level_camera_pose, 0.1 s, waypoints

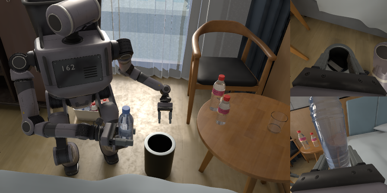R -42 787 756, 99 4 -11, -11 0 -99, 57. L 148 1096 1192, -1 67 -75, -100 0 2, 58. Camera 1533, 1 60 80, 100 -2 0
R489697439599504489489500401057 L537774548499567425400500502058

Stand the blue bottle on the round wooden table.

R494701439600504492492500400051 L537762546498566425400500502058
